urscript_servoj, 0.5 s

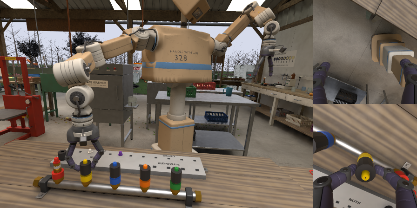R joints 44 61 -52 54 -74 -14 168, 333 -575 947, 0 0 -100, -7 -100 0, 27, tips 0 -21 145, 0 22 146. L joints -16 144 19 126 -51 36 -114, 303 359 1261, 0 0 -100, 0 -100 0, 126, tips 0 75 146, 0 -74 147. Torso joints 702. Base. Camera 848 -580 1275, -87 44 -23, 44 90 4
servoj([0.7666, 1.0596, -0.8997, 0.9398, -1.2971, -0.2514, 2.9287]) # right
rq_move(201) # right
set_thumb([0.000, -0.021, 0.145]) # right
set_index([0.000, 0.022, 0.146]) # right
servoj([-0.2775, 2.5073, 0.3343, 2.1953, -0.8862, 0.6256, -1.9840]) # left
rq_move(0) # left
set_thumb([0.000, 0.075, 0.146]) # left
set_index([0.000, -0.074, 0.147]) # left
set_torso([0.702])
set_base([0.000, 0.000, 0.0000])

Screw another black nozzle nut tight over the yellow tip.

servoj([0.7692, 1.0571, -0.8981, 0.9310, -1.2997, -0.2509, 2.9400]) # right
rq_move(182) # right
set_thumb([0.000, -0.027, 0.146]) # right
set_index([0.000, 0.028, 0.146]) # right
set_base([0.000, 0.000, 0.0001])
